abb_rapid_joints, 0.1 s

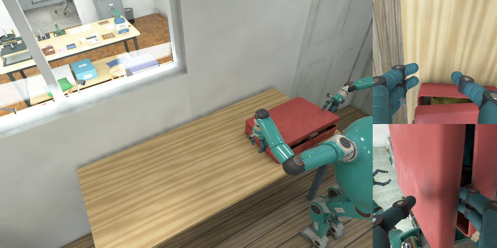R joints 104 101 -92 126 -20 39 -81, 397 -146 144, 0 86 -51, -9 -50 -86, 57, tips 0 -38 145, 12 37 147, -12 36 147. L joints 138 118 -98 109 -74 102 16, 377 482 212, 0 1 -100, 100 -4 0, 50, tips 0 34 146, 12 -33 147, -12 -33 147. Torso joints 397. Base. Camera -330 1267 1334, 67 -33 -67, -51 -85 -9
T_ROB_R: MoveAbsJ [103.7,100.6,-92.0,126.0,-20.3,38.9,-81.3], vmax, fine, tool0;
T_ROB_R: g_MoveTo 57.5;
T_ROB_R: Set_thumb [0.0,-38.3,145.2];
T_ROB_R: Set_index [11.5,36.5,146.8];
T_ROB_R: Set_middle [-11.5,36.1,146.7];
T_ROB_L: MoveAbsJ [138.3,118.3,-98.4,108.9,-74.4,101.6,16.5], vmax, fine, tool0;
T_ROB_L: g_MoveTo 50.2;
T_ROB_L: Set_thumb [0.0,34.2,145.7];
T_ROB_L: Set_index [11.5,-33.1,146.6];
T_ROB_L: Set_middle [-11.5,-33.2,146.7];
Set_torso [396.6];
Set_base [0.0,0.0,0.0];

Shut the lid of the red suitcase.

T_ROB_R: MoveAbsJ [103.5,100.8,-91.9,125.7,-20.4,39.7,-81.8], vmax, fine, tool0;
T_ROB_R: g_MoveTo 56.7;
T_ROB_R: Set_thumb [0.0,-38.5,145.2];
T_ROB_R: Set_index [11.5,35.2,146.4];
T_ROB_R: Set_middle [-11.5,35.8,147.5];
T_ROB_L: g_MoveTo 50.5;
T_ROB_L: Set_thumb [0.0,33.8,145.7];
T_ROB_L: Set_index [11.5,-32.8,146.7];
T_ROB_L: Set_middle [-11.5,-33.3,146.7];
